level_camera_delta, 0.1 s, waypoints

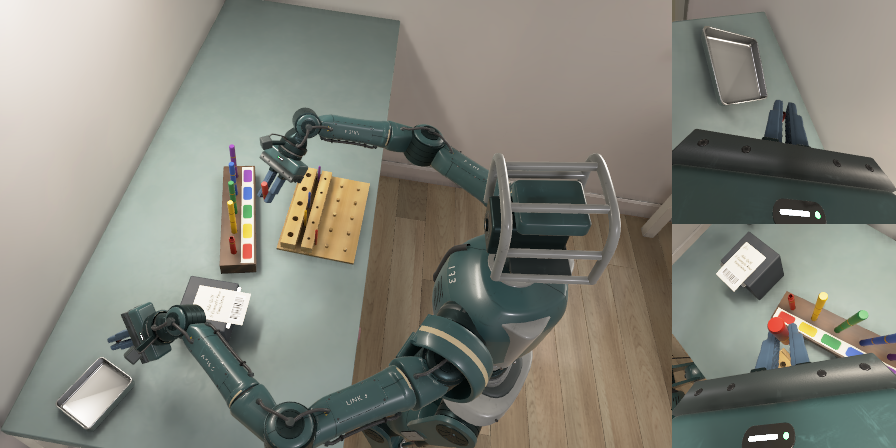R -103 1010 847, -45 76 -46, -72 0 69, 14. L -392 1073 474, -80 60 3, -41 -59 70, 6. Base. Camera 1219, 6 80 60, 100 -7 0

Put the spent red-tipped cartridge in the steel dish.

R500500500500500500486 L459564434515474487499 B500501500
